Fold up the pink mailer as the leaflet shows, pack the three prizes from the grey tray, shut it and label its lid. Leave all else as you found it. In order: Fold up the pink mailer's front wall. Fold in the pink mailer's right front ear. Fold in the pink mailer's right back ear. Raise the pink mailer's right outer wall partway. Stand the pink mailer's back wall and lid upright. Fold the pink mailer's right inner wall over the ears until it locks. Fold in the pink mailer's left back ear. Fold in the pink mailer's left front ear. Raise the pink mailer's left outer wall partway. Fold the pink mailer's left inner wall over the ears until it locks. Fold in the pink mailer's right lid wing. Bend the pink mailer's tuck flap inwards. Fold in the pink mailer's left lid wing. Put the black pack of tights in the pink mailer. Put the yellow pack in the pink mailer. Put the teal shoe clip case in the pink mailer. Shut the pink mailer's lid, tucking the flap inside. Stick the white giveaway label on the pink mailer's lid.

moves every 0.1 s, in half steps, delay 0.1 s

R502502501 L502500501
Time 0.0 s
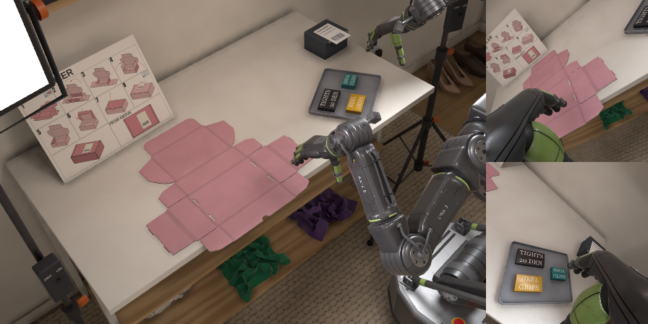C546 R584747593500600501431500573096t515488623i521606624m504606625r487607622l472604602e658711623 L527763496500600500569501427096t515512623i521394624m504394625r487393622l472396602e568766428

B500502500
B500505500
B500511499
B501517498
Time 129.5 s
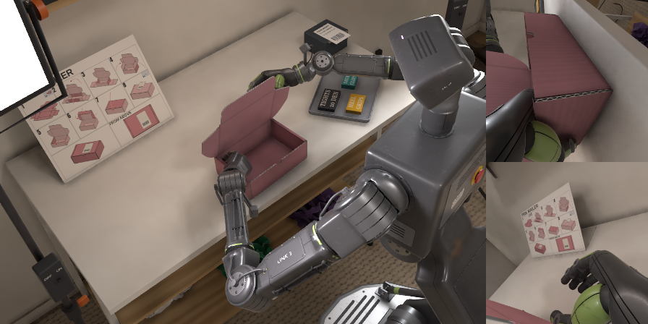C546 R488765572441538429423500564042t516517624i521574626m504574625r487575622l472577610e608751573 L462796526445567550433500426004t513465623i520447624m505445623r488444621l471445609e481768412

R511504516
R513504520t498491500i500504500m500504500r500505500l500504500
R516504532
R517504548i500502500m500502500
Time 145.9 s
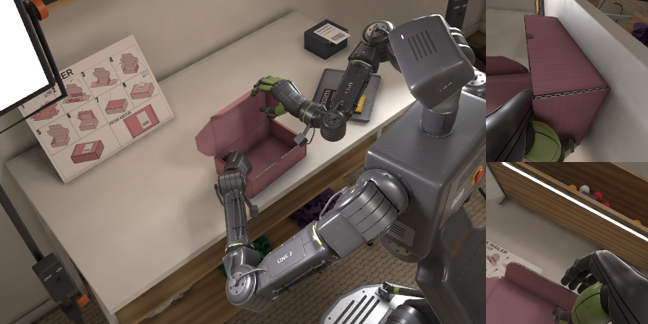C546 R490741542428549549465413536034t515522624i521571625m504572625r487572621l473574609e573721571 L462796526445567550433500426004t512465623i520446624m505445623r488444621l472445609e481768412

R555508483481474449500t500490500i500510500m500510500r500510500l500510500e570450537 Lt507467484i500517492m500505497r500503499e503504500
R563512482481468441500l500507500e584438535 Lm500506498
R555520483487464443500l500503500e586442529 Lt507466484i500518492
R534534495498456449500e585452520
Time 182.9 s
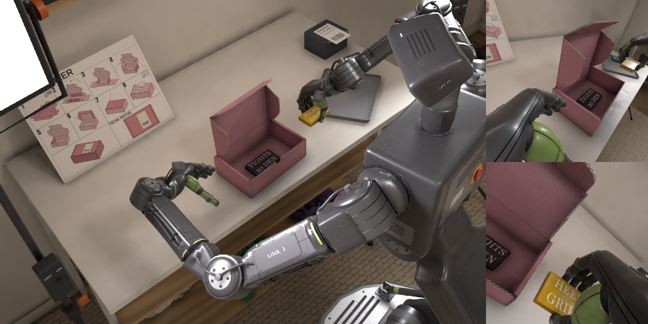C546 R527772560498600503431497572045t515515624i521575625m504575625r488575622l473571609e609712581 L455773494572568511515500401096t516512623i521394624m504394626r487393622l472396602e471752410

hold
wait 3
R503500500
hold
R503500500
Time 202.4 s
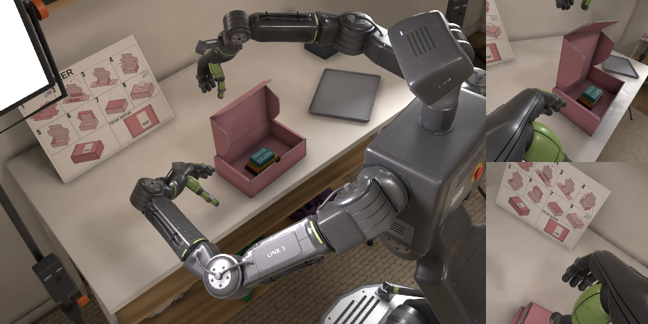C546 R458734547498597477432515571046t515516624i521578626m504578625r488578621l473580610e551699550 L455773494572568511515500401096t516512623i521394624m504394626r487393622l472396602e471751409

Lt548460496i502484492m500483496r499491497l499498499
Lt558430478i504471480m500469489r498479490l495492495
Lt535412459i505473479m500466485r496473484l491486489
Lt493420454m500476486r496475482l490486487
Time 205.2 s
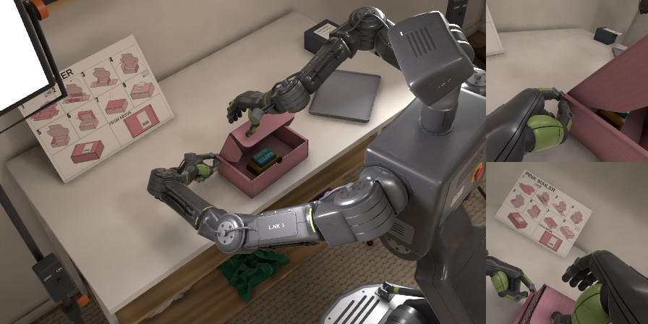C546 R477752528467594510434470569046t515517624i521578626m504578625r488578621l473580610e561705561 L456794522572568511516500401000t533422594i529389621m506460564r490463559l478462554e475755440

R518550479518500516500 L503502500i500502501
R515554484518500516500e477530481 Li500502501
R510556490518502516500 Lt499500501i500503501
R503554500516502515500 Li500502501
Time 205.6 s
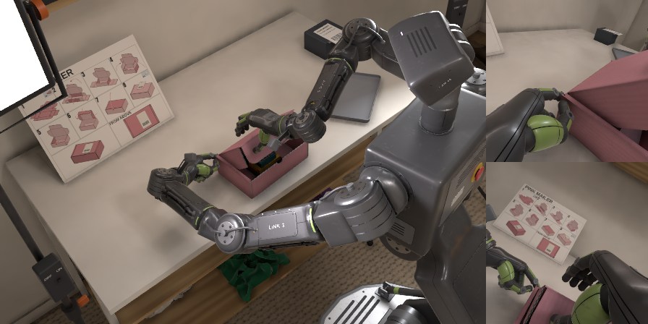C546 R481762524455587521439453563049t514514625i521578626m504578625r488578621l473580610e558711559 L456794522572568512516500401000t533422594i529389621m506460564r490463559l478462554e475755440

R495550506513500512500t501502499 Li500503501
R494532508t501504499
Rt501506499 Lt501500500i502505502
Rt500507500 Li502507502
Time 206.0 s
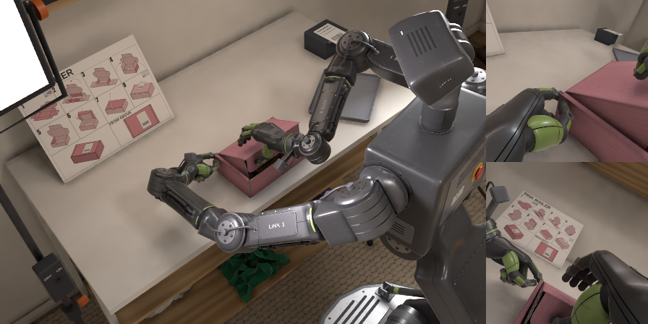C546 R481770524448581527443443559052t515511624i521578626m504578625r488578621l473580610e555718556 L456794523572568512516500401000t532422595i528386620m506460564r490463559l478462554e475754440

Rt500507500 Lt501500499i502508503
R497506508500502497500t500508500 Li502509503
R493516512486506485500 Li502510503
R491526516475508474500t500507500e512498514 Li502511503
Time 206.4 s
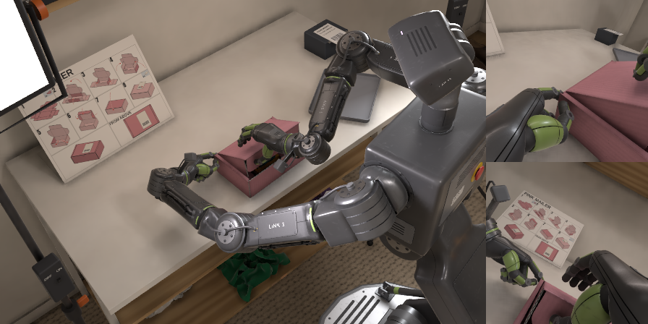C546 R481771524449582527442444560049t515513624i521578626m504578625r488578621l473580610e555718556 L456794523572568512516500401000t533422594i528386620m506460564r490463559l478462554e475754440

R494530515472506474500t500507500e512498511 Li502510503e497498498
R500526507477504478500 Li501509503
R509522494482502481500 Lt500500501i500509503
R516520485485502484500t500507500i500501500r499500500l500501500 Li500510503
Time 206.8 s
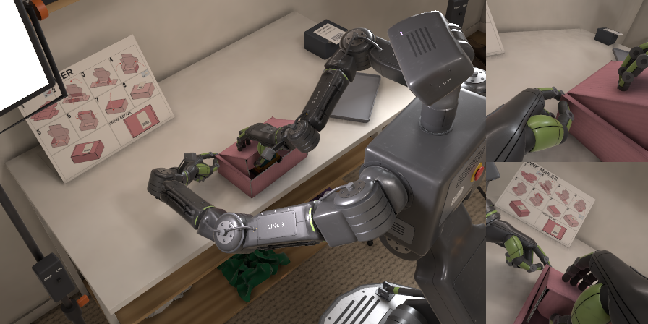C546 R480775525465593512437467570050t515514625i521578626m504581625r488579621l473580610e558718559 L456794523572568512516500401000t533422594i529390621m506460564r490463559l478462554e475754440

R519514482485502486500 Li500509503
R520512480487500488500m499493500 Li500508503
Rt501508499i500497500m500497500r500499500l500496500
R506510495494500495500t501512498i500495499m500495499 Li499503501
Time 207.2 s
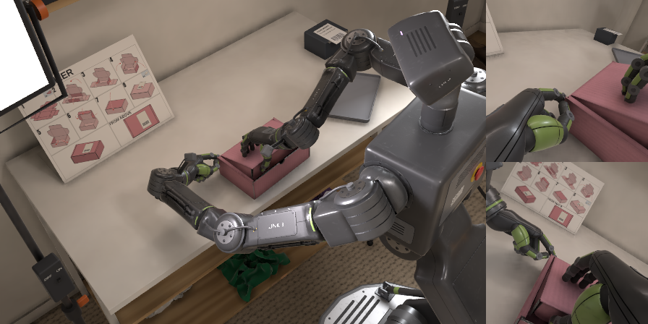C546 R484777521473596504435479573055t514512625i521578626m504586626r487583622l473581610e558719559 L456794522573568511516500401000t533422595i530397623m506460564r490463559l478462554e475754440

Rt501513498i500495499r501499500 Li499499500
Rt501514498i500494499m500493499 Li499498499
R504510495 Li500496499
R512512491t501510499i499497500l500502500 Li500494498
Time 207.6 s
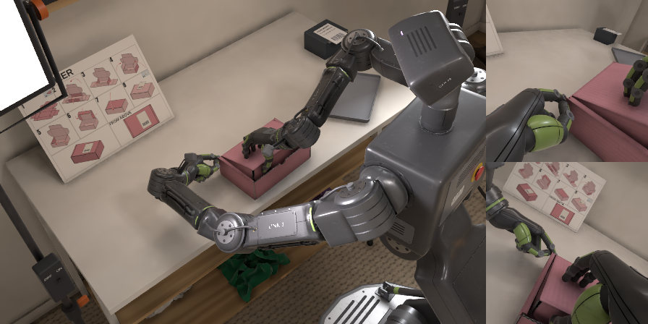C546 R485778521474596503435480573054t514513625i521578625m504588626r487585621l473577610e559719560 L456794522572568511516500401000t533422595i529397624m506460564r490463559l478462554e475754440

R521516485497498498500t501502500i500502501m500494500r500498500l499506500 L498500499
R524516485498496499500t500496500i500506500m500495500l500507500e502502501 L487500490500496500500i500497499
R524518485501496498500t500491500i500508500m499498500r500502500l500506500 L476500482500492500500i500498499
R518524486505498504500t500493500l501504500 L471502476500490500500
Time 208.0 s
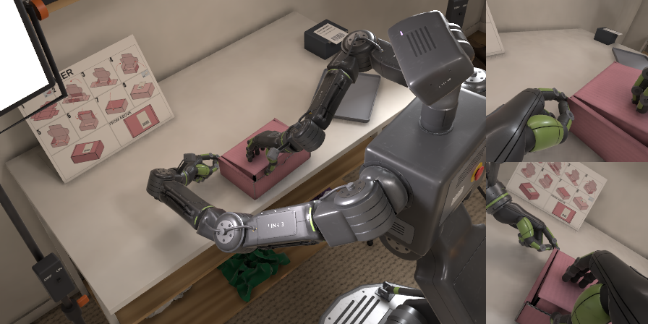C546 R488779519474596502434480572052t515515624i521580626m505586626r488584621l472582610e559720560 L455794522572568512516500401000t533422595i529391622m506460564r490463559l478462554e475754440

R511530488508500506500r500502500l500504500 L471496476500492500500
R506524495505500504500i500501500 L478466476499494502500
R503504500m500497499 L484436478
R504458501 L488424476
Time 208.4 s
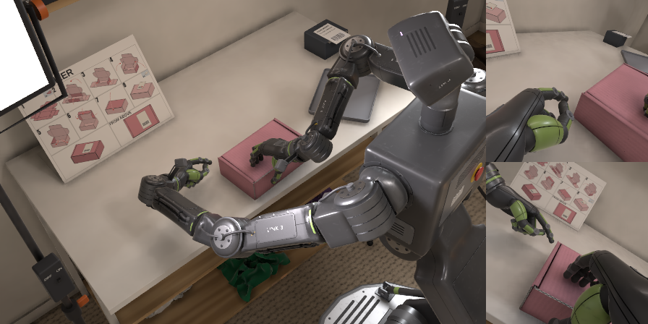C546 R490784517470595506434475571062t515509624i521585625m504587625r488586622l473588609e558723558 L449791517571568516522500403000t533422595i529390621m506460564r490463559l478462554e473753435

R510418510503502500500e509448514 L494424478500504503500
R536418532511504498500m500501501e521438523 L504432485503512512500
R559438551517504498500e536444532 L516444495503520522500e492482494
R569450561520504497500e547452535 L528466506502524531500e491484496
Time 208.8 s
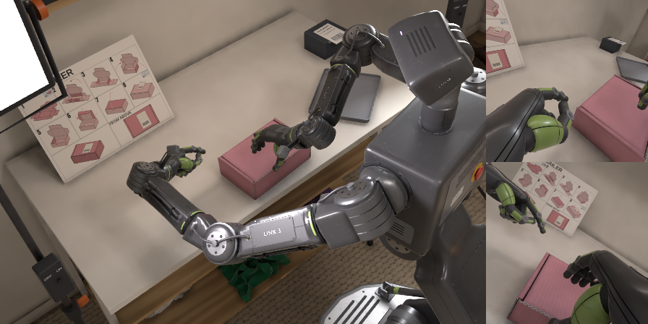C546 R494771520471595510435473571061t515508624i521585625m504585625r488586622l473588609e560714561 L447775512569571514519502402000t533422595i529390621m506460564r490463559l478462554e469748429

R569456561521506495500e548458533 L533484512504528535500e491486498
R559462551518506496500e544464528 L535490513504530538500
R544474538514504498500e532474517 L536492515503530537500
R523486519 L536490515504530535500
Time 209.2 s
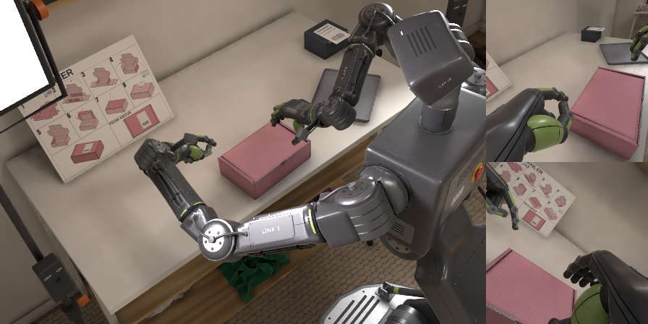C546 R508760533474593524436465569062t515508624i521585625m504586626r488586622l473588609e570705568 L452770514550587504498506400000t533422595i529390621m506460564r490463559l478462554e468745429

L535492513504528535500
L528496509503524530500
R501502498 L522496507503518522500
hold
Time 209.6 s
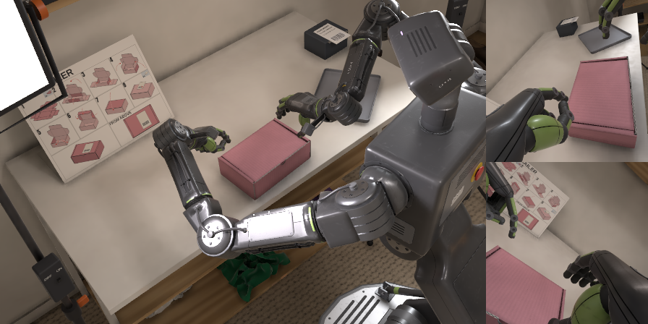C546 R511758535474593527437463568062t515508624i521585625m504586626r488586622l473588609e573703570 L458768517526597498476504403000t533422595i529390621m506460564r490463559l478462554e467744430

L504500501500502503500
hold
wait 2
Rt500497500i499504500m500494498r500498500
Rt500491501i497511501m501477488r500483495l501490501
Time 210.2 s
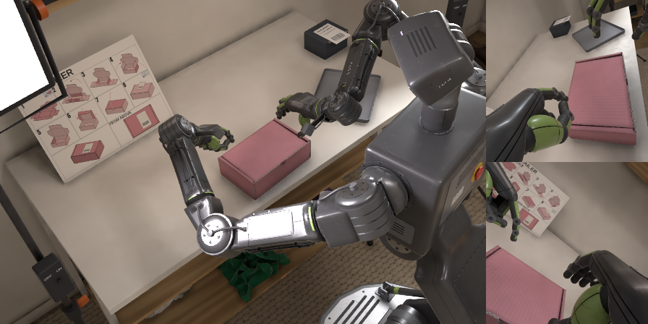C546 R511758535474593527437463568062t515508624i521585625m504585626r488586622l473588609e573703570 L460768517521598497471503404000t533422595i529390621m506460564r490463559l478462554e467743430

Rt500484500i495514500m502461466r501460475l505464493
Rt500484498i495514498m502467459r502459456l506452471
Rt500489498i497509498m502484467r501475454l504465453
Rr501494472l501488461
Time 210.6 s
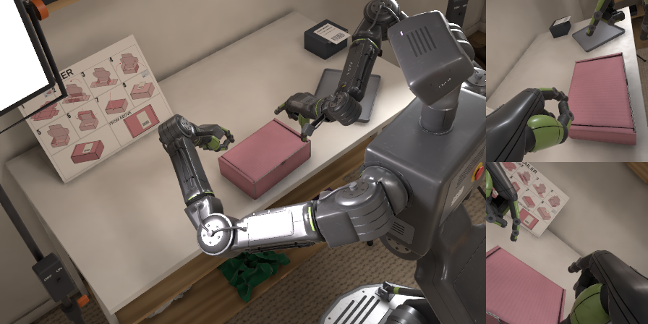C546 R511758535474593527437463568067t515491624i516603625m506545587r489542586l479542591e573703570 L460768517521598497471503404000t533422595i529390621m506460564r490463559l478462554e467743430

Rm500498493r501500489l500501480
Rm500500496r500501497l501501496
R507502510t500506501i500493501r500500498l500501497
R531502555505500504500t500516501i500488501m500501498
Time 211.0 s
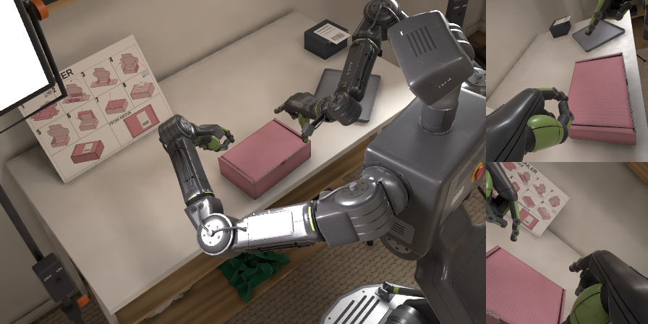C546 R511758536474593527437463568070t515488623i515603625m506543575r490540567l479538562e573703570 L460768517521598497471503404000t533422595i529390621m506460564r490463559l478462554e467743430

R552504601508500506500t500515501i500489500e615496550
R564504622510502507500t500512500i500494499e641496548
R564504622510502507500t500512500i500492499e653502536
R563504619510502507500t500513500i500489500e656510521
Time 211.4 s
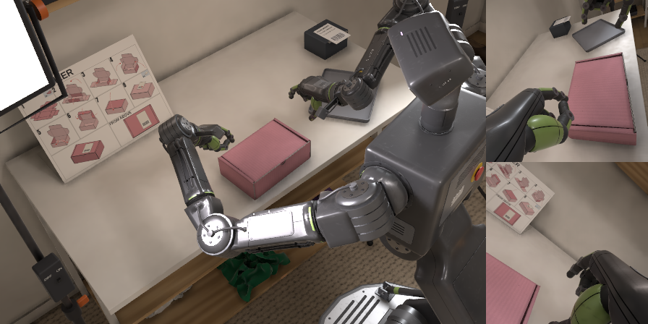C546 R521759557471590532439456566046t515506624i515590626m506544574r490540566l478539560e594703578 L460768517521598497471503404000t533422595i529390621m506460564r490463559l478462554e467744430

R563504619510502507500t500512500i500489500e655514506
R563504619508502509500t500510500i500488500
R563506619507502508500t500508500i500489500e642536476
R563506619508502506500t500502499i500495499r500500499e619538467
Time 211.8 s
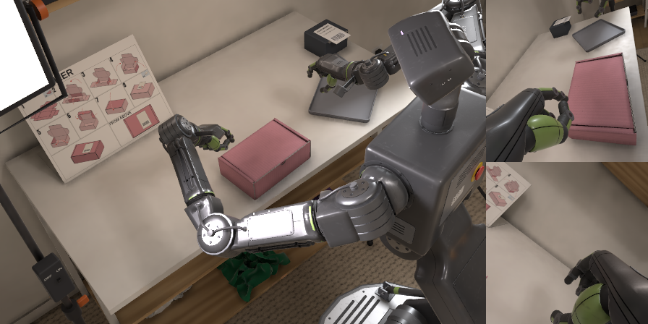C546 R534760584466586538442449564024t515520624i515575626m506544574r490540566l478539560e628706580 L460768517521598497472503404000t533422595i529390621m506460564r490463559l478462554e467743430

R563504619510502507500t500502500i500497500r500501500e597528463
R563504619510502507500t500502499i500495499r500501500l501500500
R562504618510502507500t501510498i501488498m500500498r500500498l501500498
R563506616508500509500t500503500i500497500m500499500r500499500l501500500
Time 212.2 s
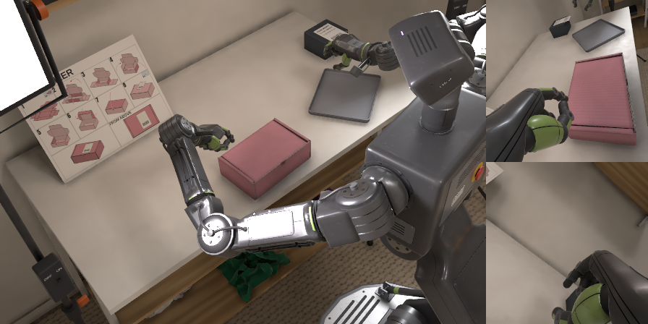C546 R548760611463582544446442561017t515524624i515568625m506544574r490541566l479539559e650713572 L460768517521598497472503404000t533422595i529390621m506460564r490463559l478462554e467744430

R561504615508500509500t501508499i501494499m500500498r500500498l500500499
R561504615510502507500t500496501i499506501m500500501r500500501l500500501
R558502613508502509500
R553504604507502508500t499495501i499506501m500500502
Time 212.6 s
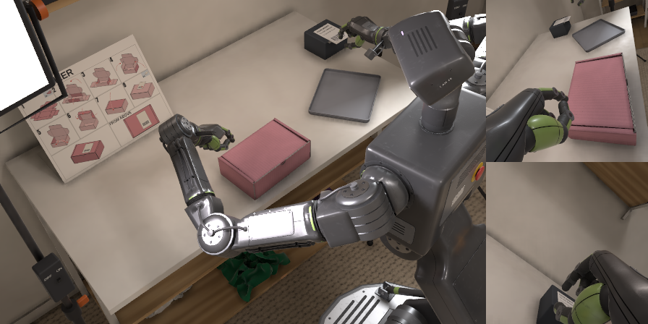C546 R561761637458576549450435558011t516528623i516565625m506543573r490540565l479539559e657715568 L460768517521598497471503404000t533422595i529390621m506460564r490463559l478462554e467743430

R545504591506502505500
R540504580506500505500
R539504571505500506500
R531504555504502505500
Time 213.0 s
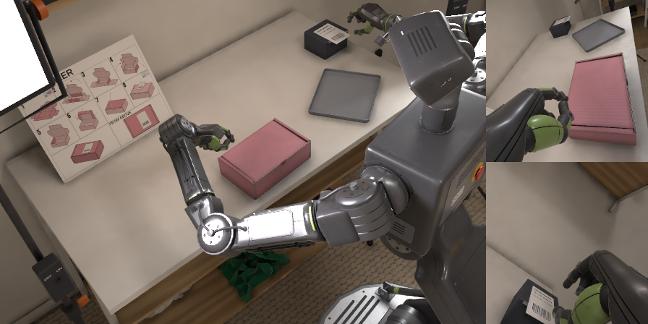C546 R571762657455572553453431555017t515524624i515569625m506543574r490540566l479539559e654717570 L460768517521598497471503404000t533422595i529390621m506460564r490463559l478462554e467743430

R515502526
hold
hold
hold
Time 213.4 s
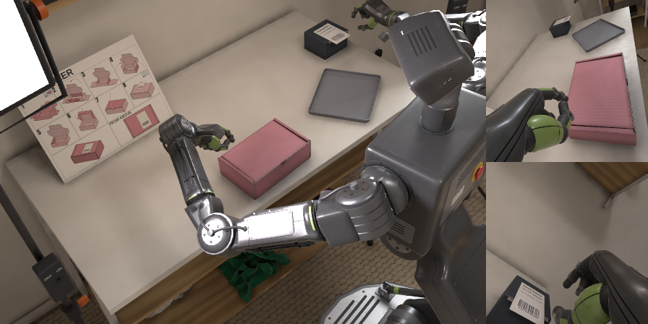C546 R574762663455571554454430555017t515524624i515569625m506543574r490540566l479539559e652718571 L460768517521598497471503404000t533422595i529390621m506460564r490463559l478462554e467743430

hold
hold
R498498496
hold
hold
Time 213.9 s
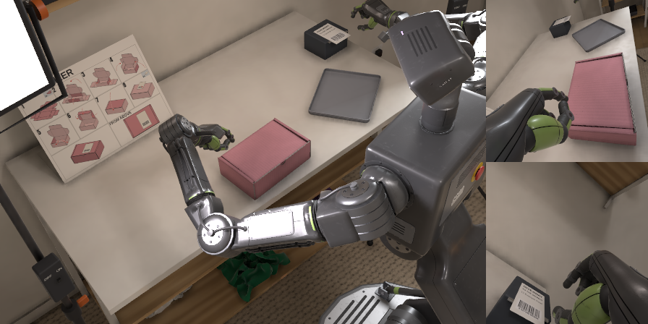C546 R574762663455571554455429554017t515524624i515569625m506543574r490540566l479539559e652718571 L460768517521598497471503404000t533422595i529390621m506460564r490463559l478462554e467743430

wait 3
R500504500500500497500
R502508501500502497500
R500510500498502496500
R503514500496504495500e497508500
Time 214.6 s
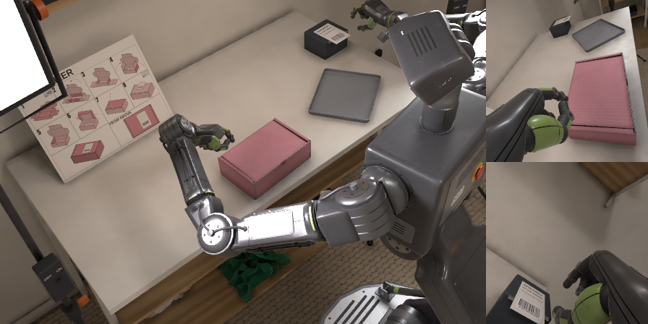C546 R574763663456572554454430555017t515524624i515569625m506543574r490540566l479539559e651718572 L460768517521598497471503404000t533422595i529390621m506460564r490463559l478462554e467743430

R502516501496504495500e497510500
R501522498496502492500e497510500
R498522496494500491500e497510500
R496526492492500491500e493510502
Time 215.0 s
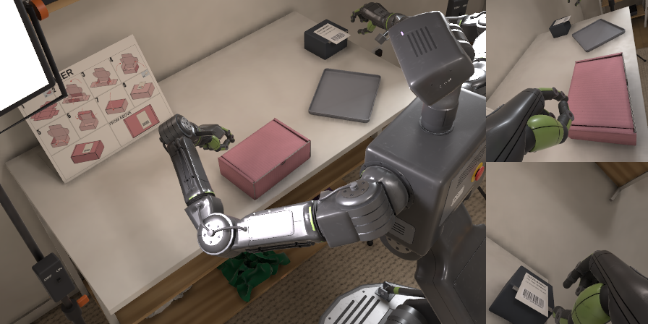C546 R574767663461576552451435558017t515524624i515569625m506543574r490540566l479539559e651720572 L460768517521598497471503404000t533422595i529390621m506460564r490463559l478462554e467744430

R494528491492500491500e493510502
R491532488493496492500e494512501
R489534484492492494500e494514501
R489530482491492496500e494514501
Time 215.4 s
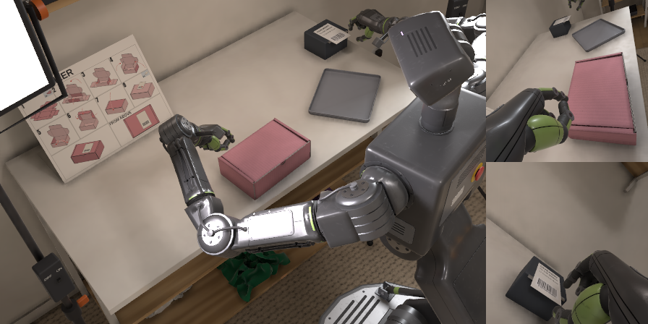C546 R572773661465581547446442561017t515524624i515569625m506543574r490540566l479539559e649723572 L460768517521598497471503404000t533422595i529390621m506460564r490463559l478462554e467744430

R485526479491490496500e496516499
R482526477492488497500
R479520477496488502500
R479516477496486505500e497520498
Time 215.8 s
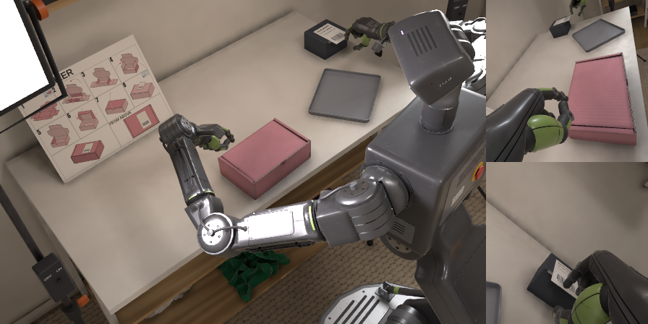C546 R568779657463585538440447560017t515524624i515569625m506543574r490540566l479539559e648726572 L460768517521598497471503404000t533422595i529390621m506460564r490463559l478462554e467743430

R481512479500486507500e496518499
R479502482504488511500e496520499
R485500486506490512500e502518494
R489496492508492513500e502518494
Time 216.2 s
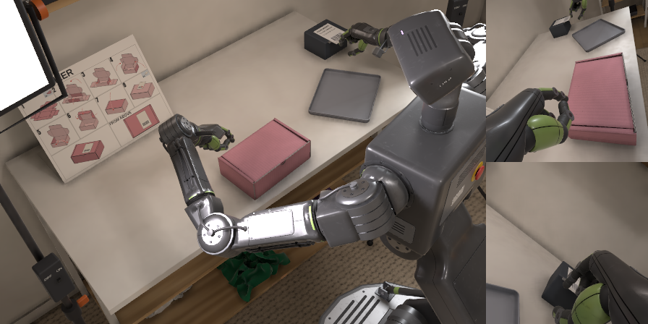C546 R563781653455582535438443554017t515524624i515569625m506543574r490540566l479539559e648730572 L460768517521598497471503404000t533422595i529390621m506460564r490463559l478462554e467743430

R492492497509496514500e500522493
R499488502512500514500e502518494
R505488506512504514500e503518492
R510490510512506514500e503520492
